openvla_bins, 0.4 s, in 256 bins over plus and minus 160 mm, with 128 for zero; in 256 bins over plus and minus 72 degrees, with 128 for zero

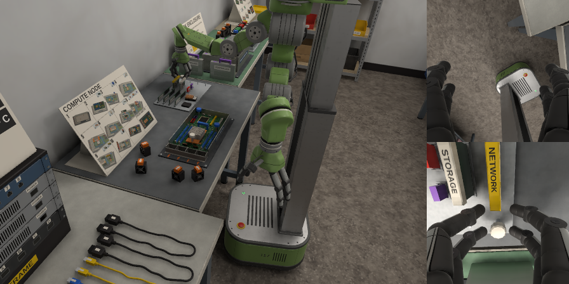R -186 -375 1928, -4 82 57, -93 -23 27, 33, tips 19 -25 146, 18 25 146, -18 24 146, -18 -24 146. L 148 135 1002, -4 81 58, -73 -42 53, 126, tips 18 74 147, 18 -74 147, -18 -74 147, -18 74 147. Base. Camera 863, 4 -81 -58

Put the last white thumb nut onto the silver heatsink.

128 128 128 128 128 128 52 128 131 128 128 125 128 128 124 128 128 131 128 128 128 128 128 128 128 255 128 128 128 128 128 128 128 128 128 128 128 128 128 128 128
